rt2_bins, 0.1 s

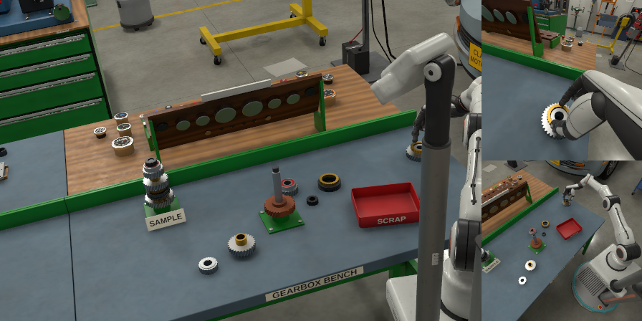R 841 -127 55, -11 45 -89, 97 24 1, 25, tips 21 34 177, 22 97 178, 9 64 89, -14 61 79, -31 60 72. Base. Camera -1033 524 1249, 85 0 -53, -8 -99 -12

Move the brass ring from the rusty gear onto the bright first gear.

0 128 128 126 128 128 128 237 128 128 128 128 128 128 128 128 128 128 128 128 128 128 128 128 128 128
